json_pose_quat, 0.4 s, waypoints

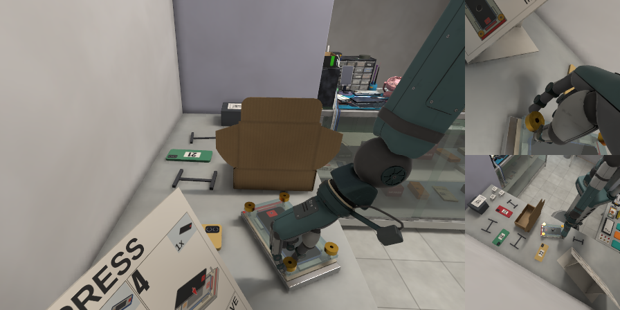R 429 328 51, 0 0 -100, 77 64 0, 2, tips 3 34 125, 26 60 126, 6 44 71. Base. Camera 291 636 452, 59 -64 -49, -73 -68 1
{"arm": {"position": [0.429, 0.328, 0.051], "rotation": [0.000, 0.424, 0.906, 0.002], "gripper": 0.002, "thumb": [0.003, 0.034, 0.125], "index": [0.026, 0.060, 0.126], "middle": [0.006, 0.044, 0.071]}, "base": [0.000, 0.000, 0.000]}

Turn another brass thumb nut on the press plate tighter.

{"arm": {"position": [0.429, 0.327, 0.051], "rotation": [-0.001, 0.426, 0.905, 0.001], "gripper": 0.000, "thumb": [0.019, 0.048, 0.119], "index": [0.019, 0.046, 0.120], "middle": [0.006, 0.044, 0.070]}}
